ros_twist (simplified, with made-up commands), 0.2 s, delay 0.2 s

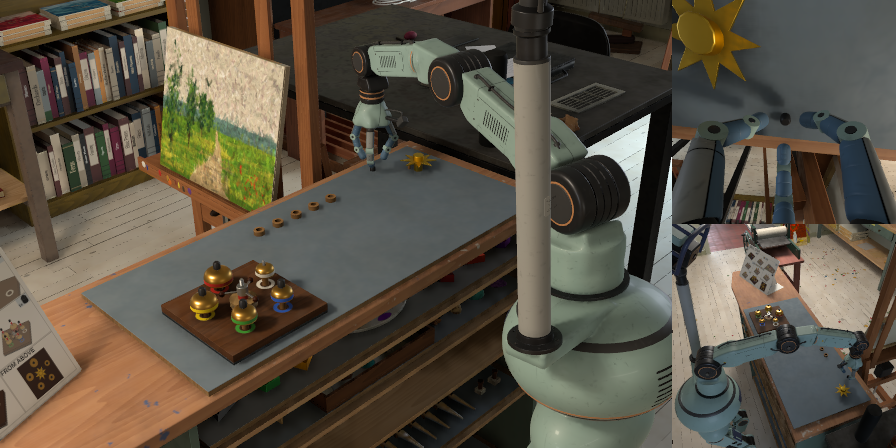R 672 -157 948, 1 0 -100, 36 93 0, 42, tips 0 -29 146, 25 14 147, -25 14 147. Base. Camera -750 1224 1877, 65 -58 -49, -67 -74 -3

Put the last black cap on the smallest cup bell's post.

twist: {linear: {x: -0.001, y: -0.001, z: -0.042}, angular: {x: 0.00, y: 0.00, z: 0.00}}
gripper: {position: 0.025}
thumb: {thumb_x: 0.000, thumb_y: 0.018, thumb_z: 0.000}
index: {index_x: -0.022, index_y: -0.007, index_z: 0.000}
middle: {middle_x: 0.018, middle_y: -0.008, middle_z: 0.000}
cmd_vel: {linear: {x: 0.000, y: 0.000}, angular: {z: 0.00}}
